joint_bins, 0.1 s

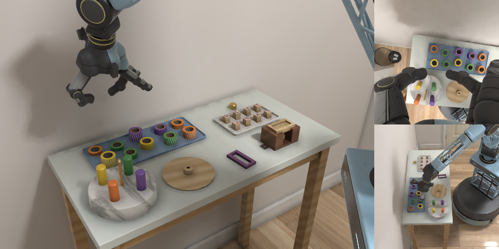R joints -15 27 -25 98 -2 42 124, 784 -119 221, 24 -25 -94, -64 -77 4, 40, tips 0 -33 158, 30 123 159, 0 30 160, -30 123 159. Torso joints 438. Camera 368 702 676, 19 -83 -52, -98 -22 -1

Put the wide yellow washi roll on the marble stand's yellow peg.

128 128 129 128 128 128 128 68 128 128 128 128 128 128 128 128 128 128 128 128 121
